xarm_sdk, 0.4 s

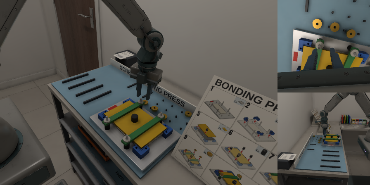R 547 -110 928, -1 0 -100, 28 -96 0, 31. Base. Camera 121 -455 1323, 62 54 -58, 69 -72 7
arm.set_servo_cartesian([547.1, -110.2, 928.0, -179.9, 0.6, 16.3])
arm.set_gripper_position(237)
base.move(0.0, 0.0, 0.0)

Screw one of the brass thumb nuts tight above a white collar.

arm.set_servo_cartesian([596.3, -83.3, 902.7, -179.6, 0.2, 46.3])
